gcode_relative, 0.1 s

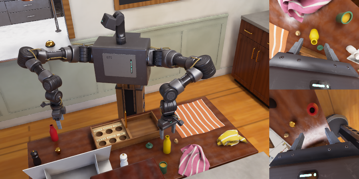R 469 -308 147, 0 0 -100, -97 -25 0, 72. L 472 344 144, 0 0 -100, 70 -71 0, 72. Base. Camera 1634 423 1272, -80 -18 -57, -19 98 -4

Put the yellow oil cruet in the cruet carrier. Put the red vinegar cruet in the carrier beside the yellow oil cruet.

T1 G91 G1 X0.9 Y-8.1 Z-0.2
T2 G91 G1 X-0.1 Y0.0 Z-9.9
